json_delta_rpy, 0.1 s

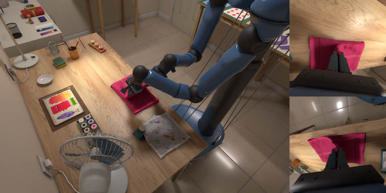R 425 18 865, 35 -17 -92, -49 81 -33, 9. L 558 106 867, 22 -26 -94, 54 -77 34, 9. Base. Camera 529 801 1656, -5 -64 -76, -100 2 5

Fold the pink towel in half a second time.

{"right": {"position": {"x": -2.1, "y": 3.6, "z": -3.2}, "rotation": {"roll": -0.4, "pitch": -0.5, "yaw": 0.0}, "grip": 0.08}, "left": {"position": {"x": -2.1, "y": 3.6, "z": -3.2}, "rotation": {"roll": -0.4, "pitch": -0.5, "yaw": 0.0}, "grip": 0.07}}
